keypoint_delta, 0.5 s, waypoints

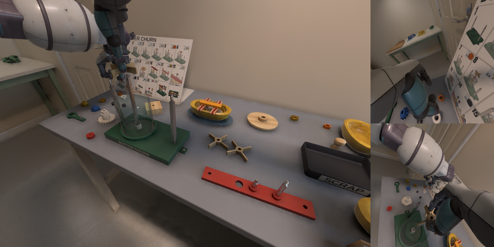R -172 113 421, 0 100 0, -34 0 94, 25, tips 22 34 153, 33 79 155, 9 79 154. L -355 285 734, 4 99 14, 95 1 -30, 15, tips 24 -33 133, 26 -83 135, 9 -54 93. Base. Camera 373, 0 61 79, 100 0 0

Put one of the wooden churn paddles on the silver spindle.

R501504514496498505503500477t501513497i500494498m499494498 L497557509495499506503500500t500501500i500501500m500500500 B500500500
